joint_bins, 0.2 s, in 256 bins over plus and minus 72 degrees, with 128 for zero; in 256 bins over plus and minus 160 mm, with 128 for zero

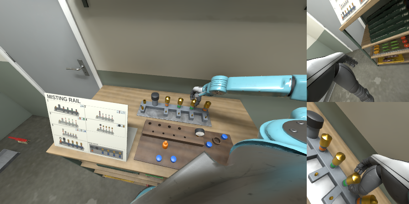R joints 69 96 -89 119 43 -49 70, 387 -496 970, -1 -1 -100, 90 -43 -1, 39, tips 15 19 124, 24 74 125, 6 74 125. L joints -59 35 12 113 22 -15 15, 150 400 754, 0 0 -100, -100 0 0, 96, tips 15 12 123, 21 -106 124, 4 -106 125. Torso joints 373. Base. Head -30 46. Camera 117 -40 1431, 61 -35 -71, -50 -87 0

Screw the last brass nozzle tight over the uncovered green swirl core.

123 131 131 121 151 148 85 104 128 128 128 128 128 128 128 128 128 128 128 128 128 128 128 128 255 128 128 128 128 128 128 128 128 128 128 128 128 128 128 128
